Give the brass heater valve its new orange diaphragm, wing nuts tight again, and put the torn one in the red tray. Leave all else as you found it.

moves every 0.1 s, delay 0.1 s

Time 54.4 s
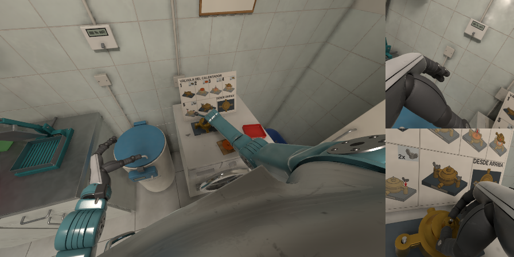C552 R521665392471594518548498588006t517531607i518561609m507543565e555605297 L441601302545533583585512449096t515512623i521394624m504394625e438613180

R500473500e511499501
R500472500m500501499e509499501
R500472500e507499501
R500475499e506499501
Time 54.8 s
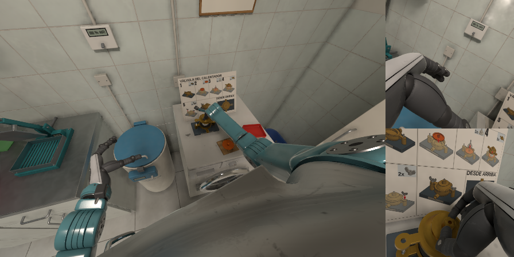C552 R521653392471594519548498588007t517531607i518561609m507544563e559604297 L441601302545533583585512449096t515512623i521394624m504394625e438613180

R499479497
R499484495
R498490491
R496496486
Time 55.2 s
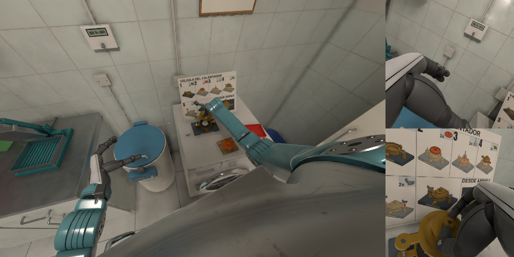C552 R520647390471594518548498588007t517531607i518561609m507544563e561604297 L441601302545533583585512449096t515512623i521394624m504394625e438613180

R493507477
R491518468
R490526463
R489530461
